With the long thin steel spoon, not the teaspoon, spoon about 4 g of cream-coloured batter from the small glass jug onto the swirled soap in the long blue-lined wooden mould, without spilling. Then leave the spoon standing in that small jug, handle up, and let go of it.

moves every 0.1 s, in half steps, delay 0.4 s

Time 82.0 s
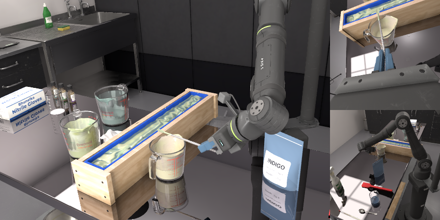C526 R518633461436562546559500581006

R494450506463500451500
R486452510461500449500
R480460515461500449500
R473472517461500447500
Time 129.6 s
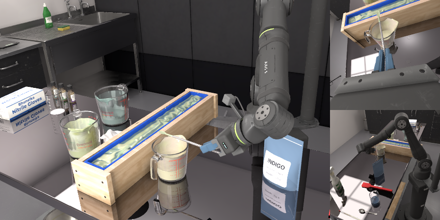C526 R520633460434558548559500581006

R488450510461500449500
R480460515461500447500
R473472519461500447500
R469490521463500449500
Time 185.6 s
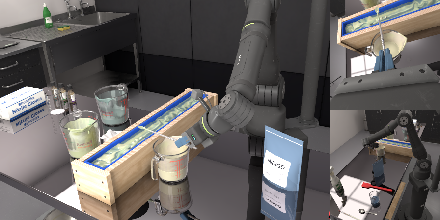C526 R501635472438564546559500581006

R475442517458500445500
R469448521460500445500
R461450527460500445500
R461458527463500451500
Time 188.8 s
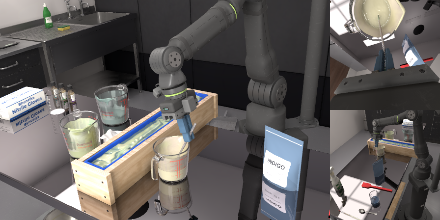C526 R511631467517598489559499581006

R514506490538498555500
R512470492
R504468500
R502490500
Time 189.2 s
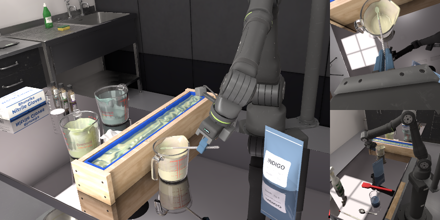C526 R518636461456583534559499580006

hold
hold
hold
hold
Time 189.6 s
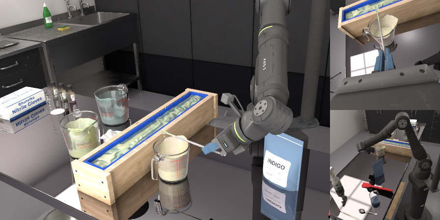C526 R521633460438564546559499581006

hold
hold
hold
hold
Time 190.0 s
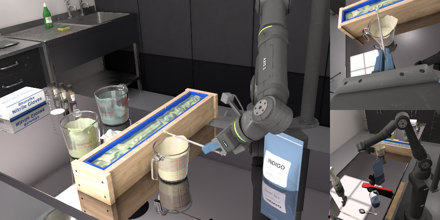C526 R521633460438563546559499581006

hold
hold
hold
hold
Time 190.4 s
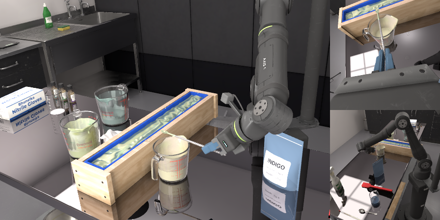C526 R521633460438564546559499581006

hold
hold
hold
hold
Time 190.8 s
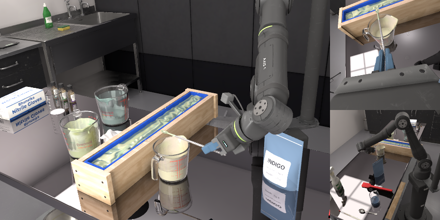C526 R521633460438564546559499581006

hold
hold
hold
hold
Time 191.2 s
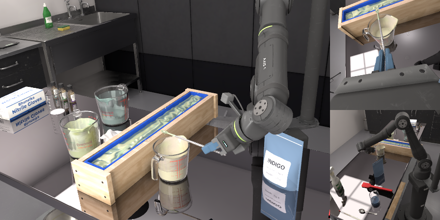C526 R521633460438564546559499581006

hold
hold
hold
hold
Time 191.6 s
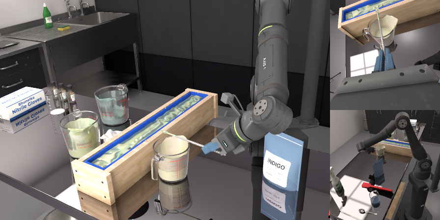C526 R521633460438564546559499581006

R502490498492500492500
R504478496485500482500
R504464498477500469500
R502454498469500459500
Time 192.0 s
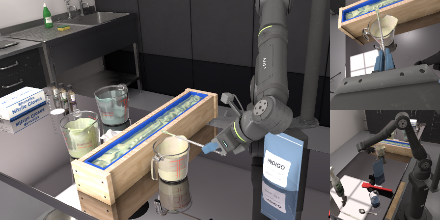C526 R521633460438564546559499581006

R496446504463500451500
R490448508461500447500
R482454511461500447500
R475466517463500449500
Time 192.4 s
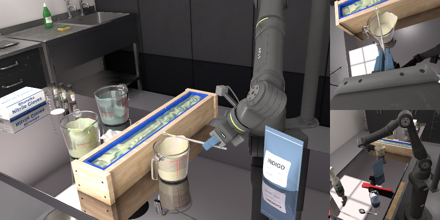C526 R521629459447575539559500581006

R465486525461500447500
R461514527461500449500
R467538523469502459500
R477552517479500471500
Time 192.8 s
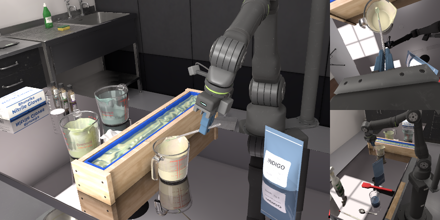C526 R520619461480597515559500581006

R488550510487500482500
R494538506492500490500
R498522502
R500512500504500504500
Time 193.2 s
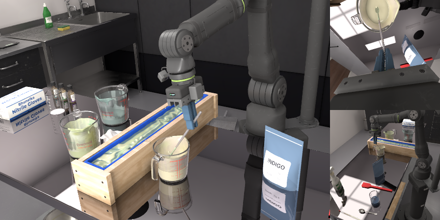C526 R512620466516598488559500581006

R510522492527500533500
R521532481550500565500
R537524467564500586500
R545512465565500590500
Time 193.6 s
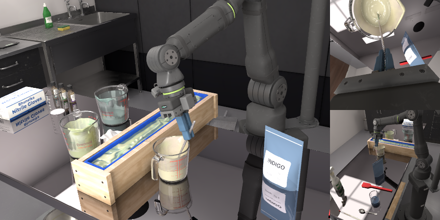C526 R510629467525595481559500581006

R537522471565498594500
R520532485560498586500
R516508488537500553500
R516478488
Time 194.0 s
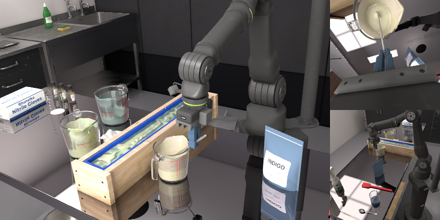C526 R514634464487598512559498581006

R520470487
R527480483498500498500
R527490483498500496500
R525494483
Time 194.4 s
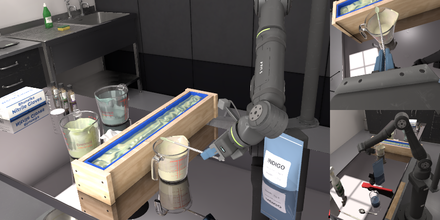C526 R520638460438564546559500581006

R518498485
R514500488
R508502494
R506502496502500502500
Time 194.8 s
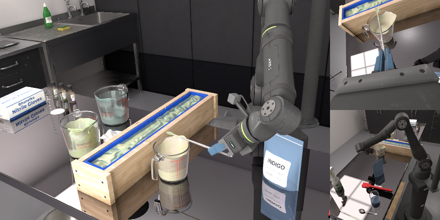C526 R526633456439565545559500581006

R502502498
hold
hold
hold
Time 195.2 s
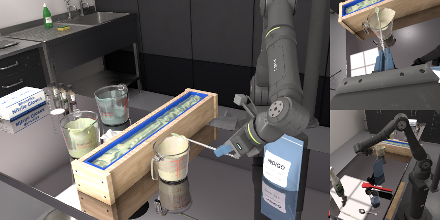C526 R529633454439565545559500580006

R498490502492500492500
R496478504485500482500
R490464510477500467500
R484456512469498457500
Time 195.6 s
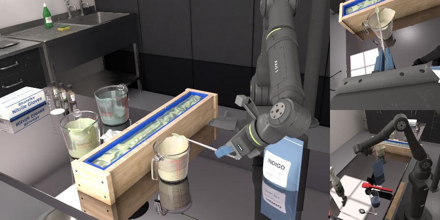C526 R529633453438564546559500580006

R473448519463500451500
R467448523461500449500
R461454529461500449500
R457464533461500447500
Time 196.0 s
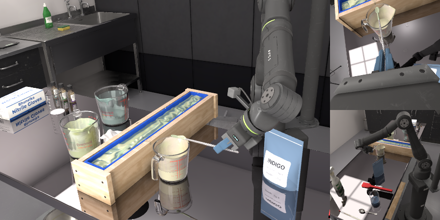C526 R528629454448576539559499581006

R455488533461500447500
R457514531463500451500
R467538525469500459500
R475552517479500471500
